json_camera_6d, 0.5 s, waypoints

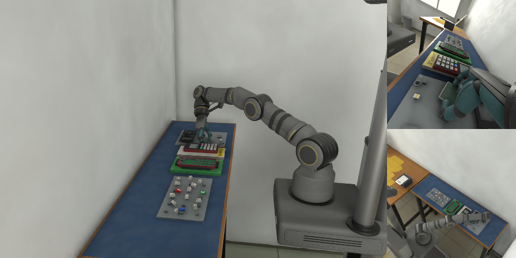R 56 54 1374, 30 94 17, -47 31 -83, 25, tips 14 14 90, 14 65 91, 5 37 56. Base. Camera 538, 0 -94 -35
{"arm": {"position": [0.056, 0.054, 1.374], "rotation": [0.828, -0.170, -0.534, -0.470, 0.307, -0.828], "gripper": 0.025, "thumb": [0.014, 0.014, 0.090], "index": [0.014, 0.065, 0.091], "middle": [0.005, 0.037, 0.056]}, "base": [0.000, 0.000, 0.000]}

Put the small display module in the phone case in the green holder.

{"arm": {"position": [0.048, 0.039, 1.346], "rotation": [0.646, -0.076, -0.760, -0.672, 0.415, -0.613], "gripper": 0.010, "thumb": [0.013, 0.018, 0.089], "index": [0.014, 0.061, 0.090], "middle": [0.005, 0.037, 0.055]}, "base": [0.000, 0.000, 0.000]}
